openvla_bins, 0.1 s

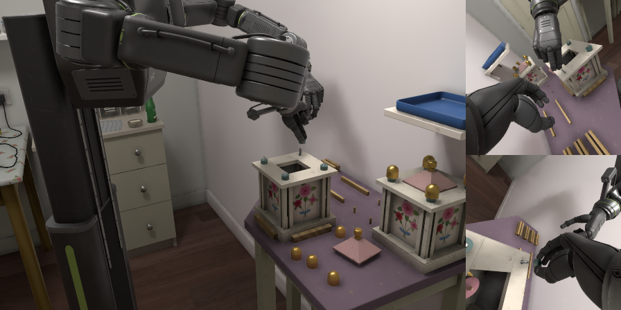R 174 -43 1026, 48 83 28, 12 -38 92, 10, tips 13 30 103, 20 54 105, 6 51 104, -8 36 47, -18 35 43. L 204 -114 1140, 6 93 37, -37 -33 87, 25, tips 12 -20 104, 20 -58 105, 5 -58 105, -8 -33 55, -18 -33 50. Base. Camera 555, -6 -93 -37

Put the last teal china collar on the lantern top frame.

128 129 128 128 128 128 0 128 128 128 128 128 128 128 128 128 128 128 128 128 128 128 128 128 128 128 128 128 80 128 128 128 128 128 128 128 128 128 128 128 128 128 128 128 128 128 128
